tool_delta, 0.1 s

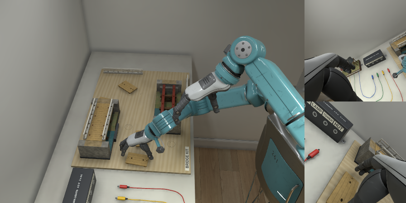R -64 1011 762, 0 100 0, -98 0 20, 96, tips 15 -11 123, 22 104 124, 4 104 125. L 120 618 606, 0 100 0, 97 0 26, 96, tips 15 12 123, 21 -106 124, 4 -106 125. Base. Camera 1909, 0 69 73, 100 0 0

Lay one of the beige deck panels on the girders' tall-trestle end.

R500500505t500500500i500500500m500499500 L500500500
